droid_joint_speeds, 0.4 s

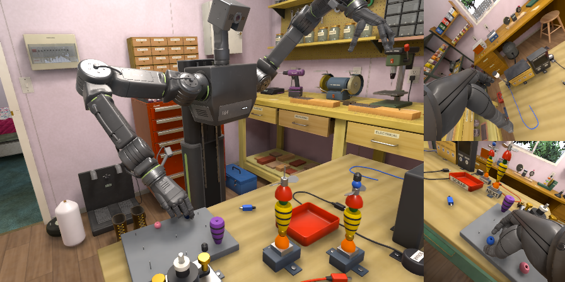R joints 41 110 -79 115 133 -14 -23, 356 -442 36, 2 34 -94, 100 -4 1, 16, tips 13 19 105, 13 60 105, 5 36 62, -8 34 55, -18 33 50. L joints 149 27 -125 84 113 -69 47, 553 133 425, 0 0 -100, -100 0 0, 81, tips 13 10 103, 18 -89 104, 3 -90 105, -11 -90 102, -24 -88 86. Torso joints 698. Base. Camera 852 -763 419, -72 62 -31, 66 75 -5

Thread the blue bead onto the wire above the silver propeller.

[0.01, -0.01, -0.01, -0.01, 0.00, 0.00, -0.01, 0.81, 0.000, 0.005, 0.000, 0.000, -0.003, 0.000, 0.000, 0.000, 0.000, 0.000, 0.000, 0.000, 0.000, 0.000, 0.000, 0.00, 0.00, 0.00, 0.00, 0.00, 0.00, 0.00, 0.00, 0.000, 0.000, 0.000, 0.000, 0.000, 0.000, 0.000, 0.000, 0.000, 0.000, 0.000, 0.000, 0.000, 0.000, 0.000, 0.000, 0.000, 0.000, 0.000]
